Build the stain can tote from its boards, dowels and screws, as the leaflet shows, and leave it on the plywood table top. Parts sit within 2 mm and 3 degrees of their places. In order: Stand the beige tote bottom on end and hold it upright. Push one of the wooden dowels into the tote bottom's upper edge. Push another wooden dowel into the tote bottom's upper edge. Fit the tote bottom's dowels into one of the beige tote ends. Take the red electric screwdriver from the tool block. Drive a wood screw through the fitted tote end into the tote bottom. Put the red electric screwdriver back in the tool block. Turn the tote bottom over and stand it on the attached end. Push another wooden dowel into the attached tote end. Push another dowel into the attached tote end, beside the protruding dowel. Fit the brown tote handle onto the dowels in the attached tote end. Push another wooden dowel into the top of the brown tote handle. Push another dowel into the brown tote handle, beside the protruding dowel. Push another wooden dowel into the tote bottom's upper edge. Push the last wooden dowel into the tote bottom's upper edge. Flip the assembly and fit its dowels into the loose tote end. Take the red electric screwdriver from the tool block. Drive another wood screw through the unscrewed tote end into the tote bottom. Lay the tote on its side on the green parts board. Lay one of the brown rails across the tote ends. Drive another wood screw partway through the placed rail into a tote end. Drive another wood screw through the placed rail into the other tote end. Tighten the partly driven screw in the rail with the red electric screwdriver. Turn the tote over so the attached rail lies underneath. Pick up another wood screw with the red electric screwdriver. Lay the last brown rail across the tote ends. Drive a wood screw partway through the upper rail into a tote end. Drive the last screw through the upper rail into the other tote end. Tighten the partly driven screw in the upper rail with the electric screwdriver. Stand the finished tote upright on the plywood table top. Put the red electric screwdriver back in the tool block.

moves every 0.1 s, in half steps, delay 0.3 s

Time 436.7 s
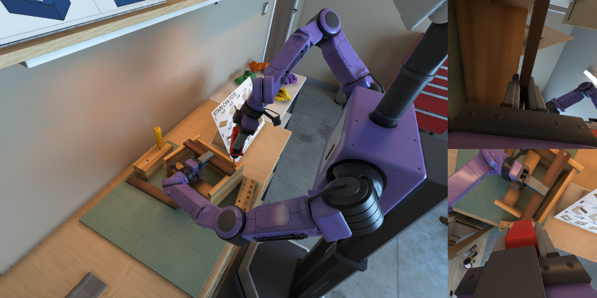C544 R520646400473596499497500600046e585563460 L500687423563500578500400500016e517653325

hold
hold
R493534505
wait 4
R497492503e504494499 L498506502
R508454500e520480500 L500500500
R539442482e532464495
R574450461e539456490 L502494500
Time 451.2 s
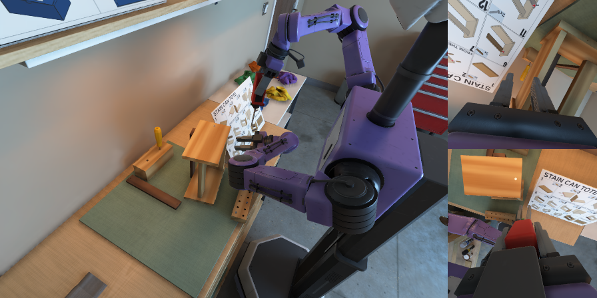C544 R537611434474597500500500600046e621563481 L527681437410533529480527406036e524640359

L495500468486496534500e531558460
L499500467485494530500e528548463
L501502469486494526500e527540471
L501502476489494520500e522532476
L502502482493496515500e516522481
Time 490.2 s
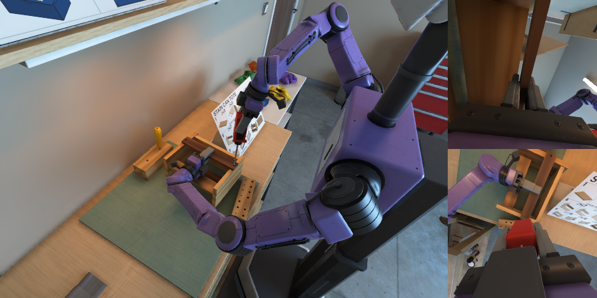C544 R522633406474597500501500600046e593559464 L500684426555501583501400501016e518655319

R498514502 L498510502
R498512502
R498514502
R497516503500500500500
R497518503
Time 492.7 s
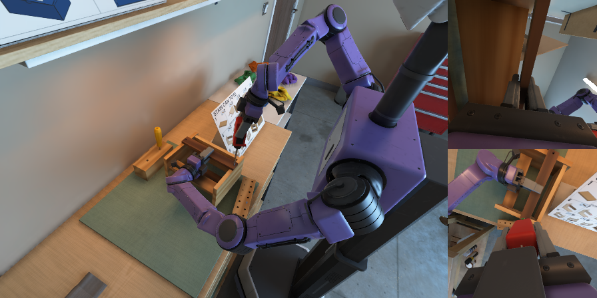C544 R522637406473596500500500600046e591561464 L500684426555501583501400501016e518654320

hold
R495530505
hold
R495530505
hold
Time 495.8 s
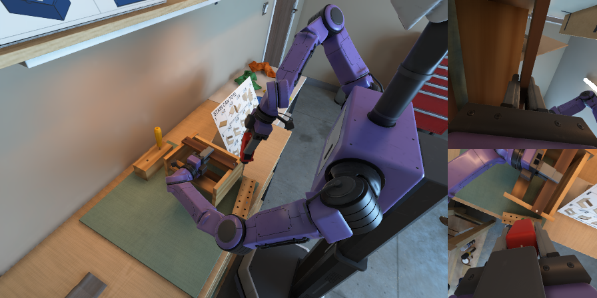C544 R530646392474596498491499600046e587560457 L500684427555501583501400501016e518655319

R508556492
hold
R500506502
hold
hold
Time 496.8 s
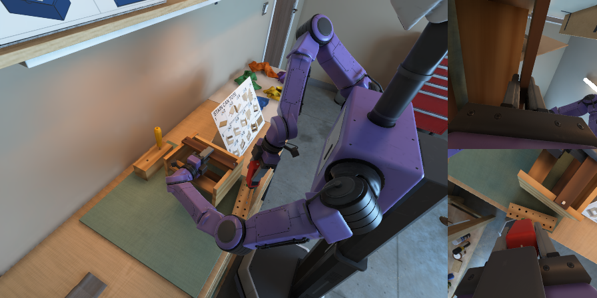C544 R538666381474596495481500598046e577565448 L500684427555501583501400501016e518655319

R500512500
R500510502
hold
R500504502
R500492502
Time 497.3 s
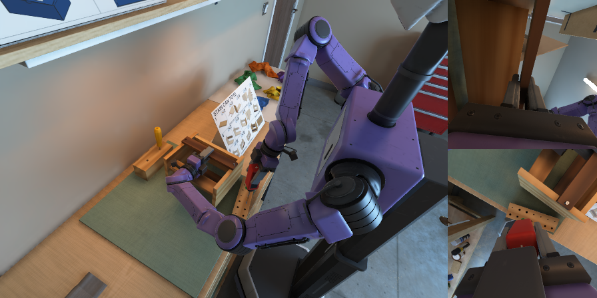C544 R538669381474596495481500598046e575566447 L500684427555501583501400501016e518655319

R500484502
R498476502
R498472502
R498468500
R498464500e511492515
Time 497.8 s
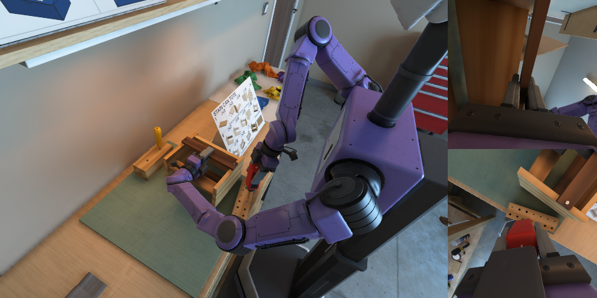C544 R538669381474596495481500598046e576566447 L500684427555501583501400501016e518655319

R500464500e513492515
R500466502
R500470502
R500478502
hold
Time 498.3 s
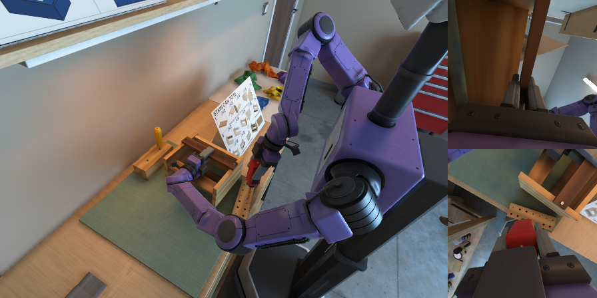C544 R538662381474596495481500598046e578563449 L500684427555501583501400501016e518655319

hold
hold
R500472498500508498500
R504442501500514498500
R507416522500516500500e548466523
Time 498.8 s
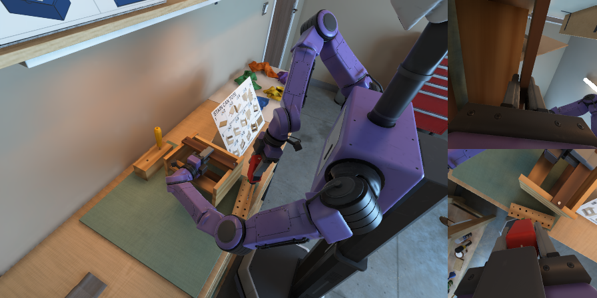C544 R538658381474596495481500598046e580562450 L500684427555501583501400501016e518655319

R511410554500514500500e563472550
R502418584500512500500e570486575
R490428604500510500500e569498578
R470444612500508500500e560512574
R453456613502506498500e545522565
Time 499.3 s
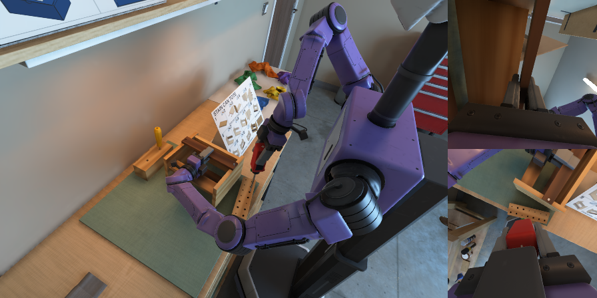C544 R539645386474597498490499599046e587557453 L500684427556501583501400500016e518655319

R436466607502506498500e525528553
R425472602500506500500
R412478595
R405482590500504500500e482528515
R399484580502504500500e469530503
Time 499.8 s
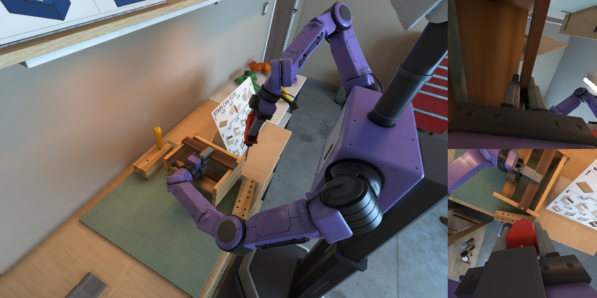C544 R531634408475597499495499600046e598560469 L500684427555501583501400501016e518655319

R392486573e458530495
R388488566e450532487
R384488563500502502500e442532477
R381490556500504502500e435536468
R381490550e428538456
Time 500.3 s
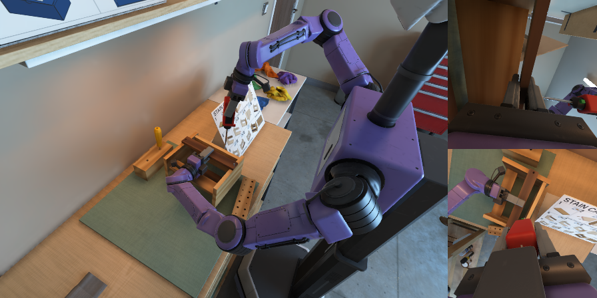C544 R510630426475597500498499600046e594566472 L500684427555501583501400501016e518655319

R378492543e421544442
R377494537500502502500e418550427
R389500529e421556421
R409506521
R442506512502502502500
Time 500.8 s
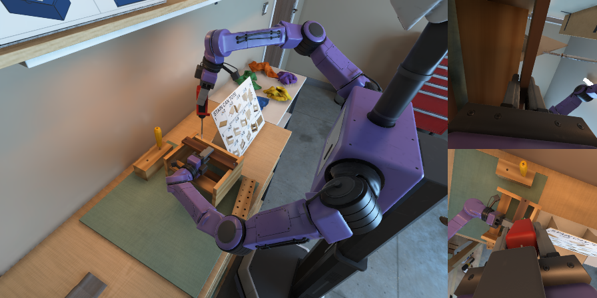C544 R484628437475597500499500600046e580574464 L500684427555501583501400501016e518655319

hold
R491500502
hold
hold
R500510498
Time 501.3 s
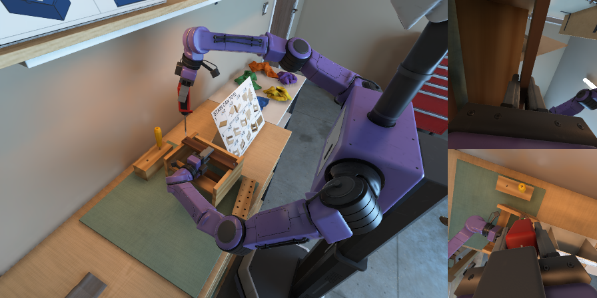C544 R469629441474597500501500600046e567584450 L500684427555501583501400501016e518655319

R500522498
R500528498
R500524500
R500518500
R500518502
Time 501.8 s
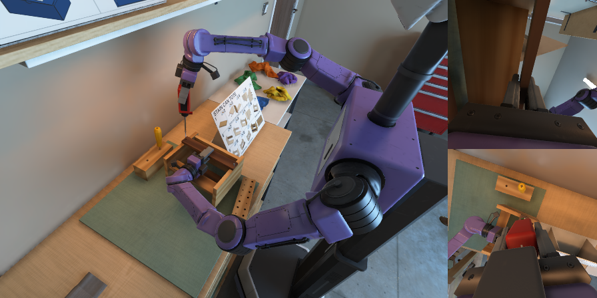C544 R469631441474597501501500600046e567584450 L500684427555501583501400501016e518655319

R500518502
R500516502
R500514502 L500510500
R498512502 L498510500
R498514500
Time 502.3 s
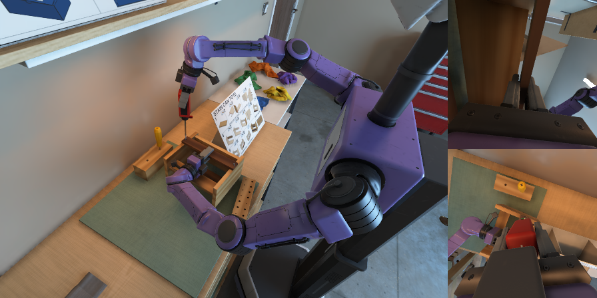C544 R469636441474597501501500600046e567585452 L500684427555501583501400501016e518655319

R498516502
R498516502 L498510502
R498518502
hold
hold
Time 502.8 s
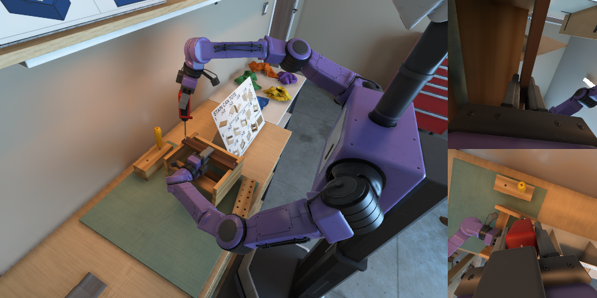C544 R470636441473596500501500600046e567586452 L500684427555501583501400501016e518654319

hold
hold
hold
R495516503
R495516503
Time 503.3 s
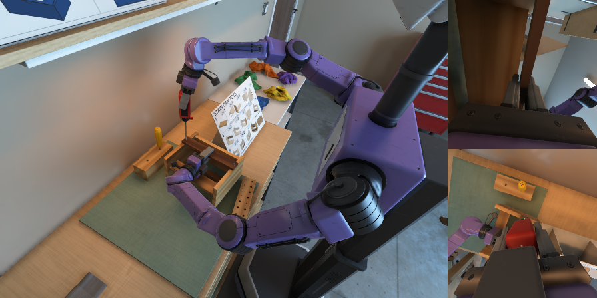C544 R470636440473596500500500600046e567586452 L500684427555501583501400501016e518654320

R495520503 L496510501
R493524505
R493526505
R493528505 L495510503
R493530503
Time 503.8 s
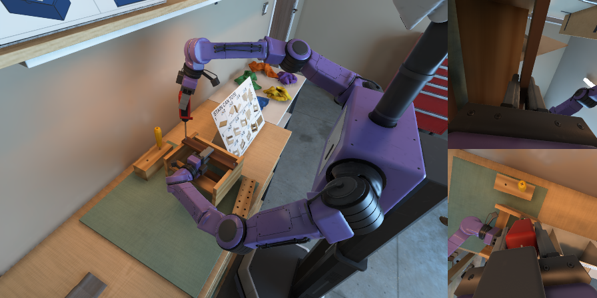C544 R470637440473596500500500600046e567586452 L500684427555501583501400501016e518654320

hold
R493530505
hold
R493530505
R493530505
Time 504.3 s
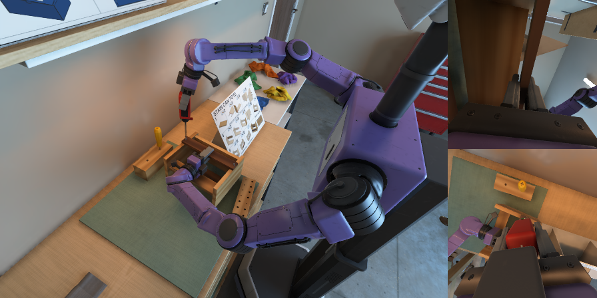C544 R470637440473596500500500600046e567586452 L500684427555501583501400501016e518654320

R493530505
R493530505
R493530505
R493530505
R493530505
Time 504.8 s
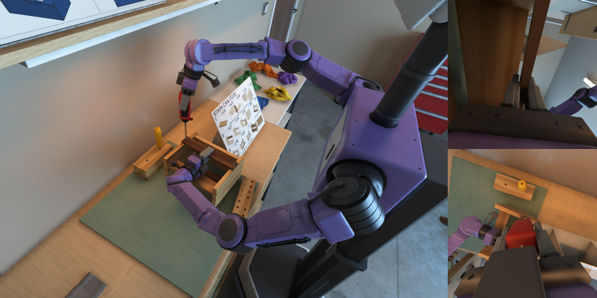C544 R470638440473596500500500600046e567586452 L500684427555501583501400501016e518654320

R493530505
R493530505
R493530505
R493530505
hold
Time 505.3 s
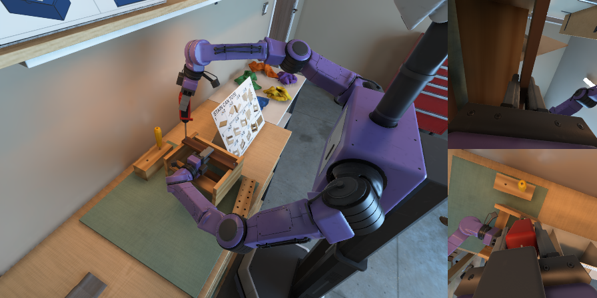C544 R470638440473596500500500600046e567586452 L500684427555501583501400501016e518654320

hold
hold
hold
hold
R493526505500502500500
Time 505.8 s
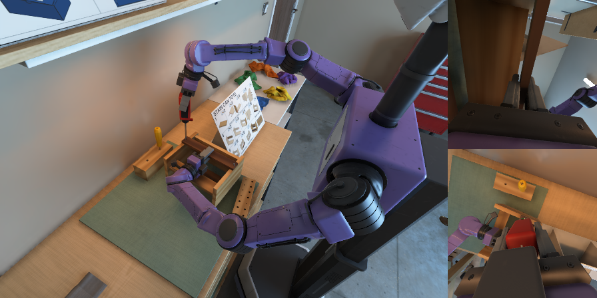C544 R470639440473596500500500600046e567587452 L500684427555501583501400501016e518654320

hold
R493526505
hold
R491528504
hold
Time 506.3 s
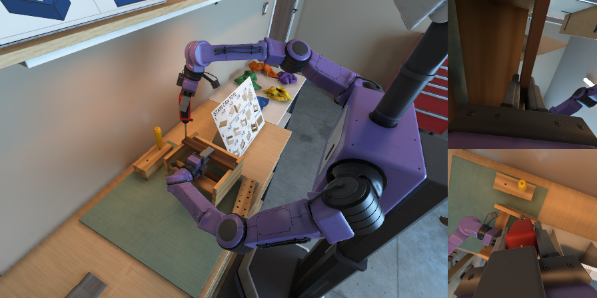C544 R470639440473596500500500600046e567587453 L500684427555501583501400501016e518654320

hold
R493528505
hold
R493528505
hold
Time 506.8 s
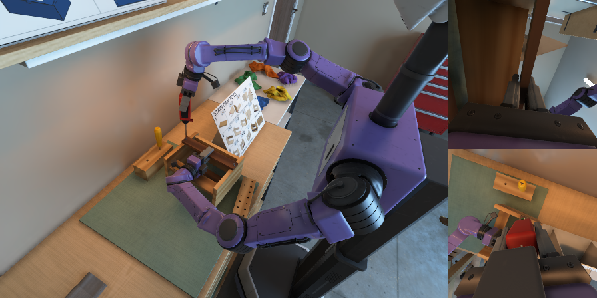C544 R470639440473596500500500600046e567587453 L500684427555501583501400501016e518654320

R491530504
hold
hold
hold
R493530505
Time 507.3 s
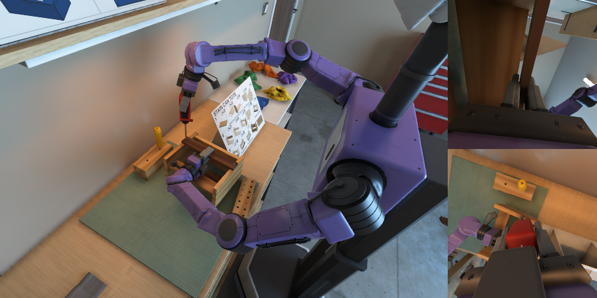C544 R470639441473596500500500600046e567587453 L500684427555501583501400501016e518654320

hold
hold
R491530504
hold
R491530502
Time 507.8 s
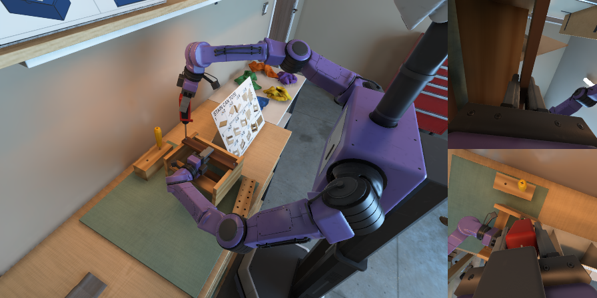C544 R470640440473596500499500600046e567587453 L500684427555501583501400501016e518654320

hold
R493530505
hold
R491530504
hold
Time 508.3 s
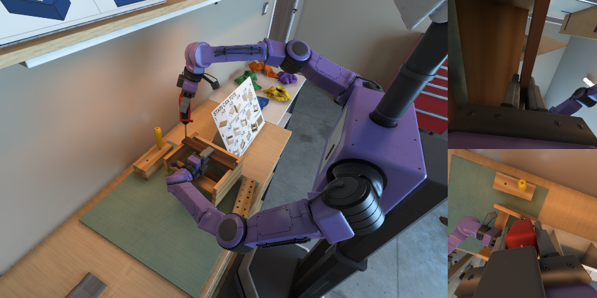C544 R470640440473596500499500600046e567587453 L500684427555501583501400501016e518654320

R491530504
hold
R493530505
hold
hold
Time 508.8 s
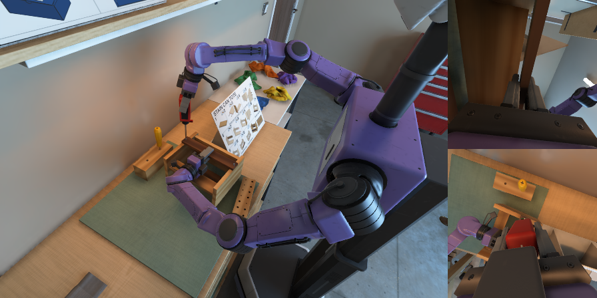C544 R470640440473596500499500600046e567587453 L500684427555501583501400501016e518654320

hold
hold
R491530504
L493512503
hold
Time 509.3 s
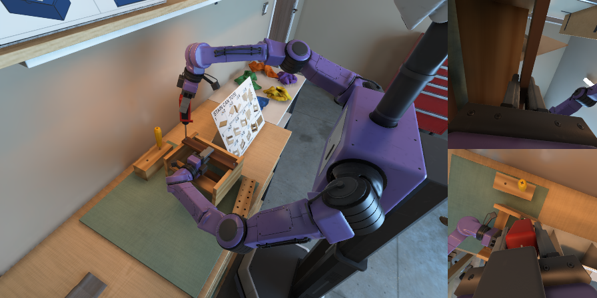C544 R470641440473596500499500600046e567587453 L500684427555501583501400501016e518654320

hold
R491530504
hold
R491530504
hold
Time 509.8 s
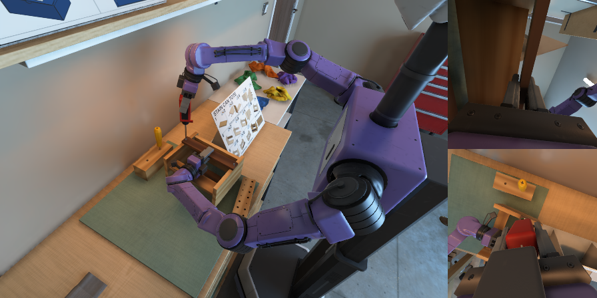C544 R470641440473596500499500600046e567587453 L500684427555501583501400501016e518654320

R491530504
hold
hold
hold
R491530504
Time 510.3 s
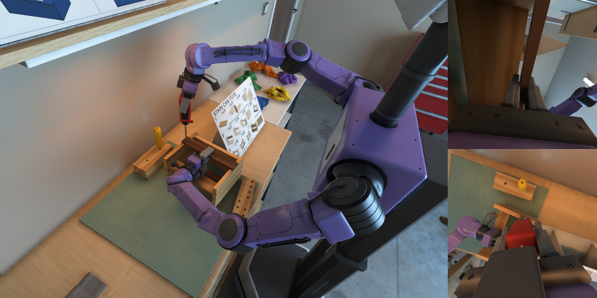C544 R470641440473596500499500600046e567587453 L500684427555501583501400501016e518654320

hold
hold
R491530504
hold
hold
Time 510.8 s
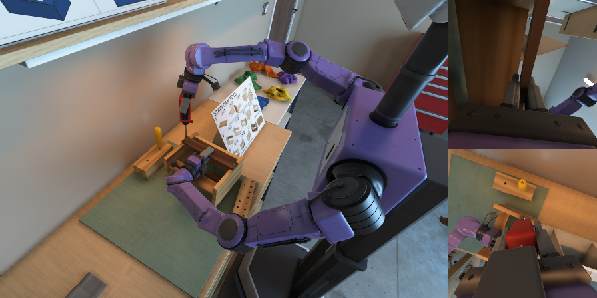C544 R470641440473596500499500600046e567587453 L500684427555501583501400501016e518654320

R491532504
hold
hold
hold
hold
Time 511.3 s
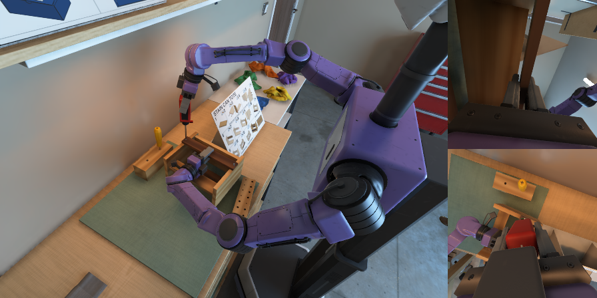C544 R470641440473596500499500600046e567587453 L500684427555501583501400501016e518654320

hold
hold
hold
hold
hold
